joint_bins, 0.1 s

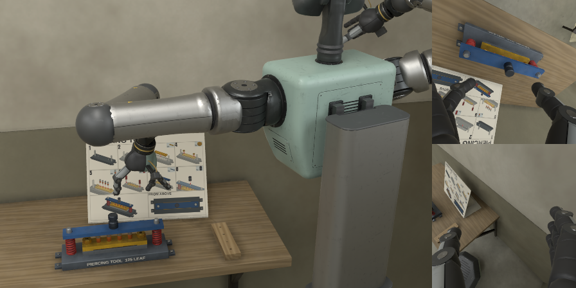R joints 56 131 -24 138 -34 30 -157, 411 -346 631, 71 33 -62, 52 -85 13, 126, tips 0 -75 145, 23 74 147, 0 74 147, -23 74 147. L joints 95 87 -103 137 -80 -24 52, 385 414 267, 27 15 -95, -7 99 14, 84, tips 0 51 145, 23 -102 129, 0 -50 147, -23 -98 133. Torso joints 905. Base. Camera -1102 933 1106, 81 -43 -41, -47 -88 1

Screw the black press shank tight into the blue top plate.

128 128 128 128 128 128 128 255 128 128 128 128 128 128 128 128 128 128 128 128 128 130 128 129 129 126 128 180 128 128 128 128 128 128 128 128 128 128 128 128 128 128 128 128
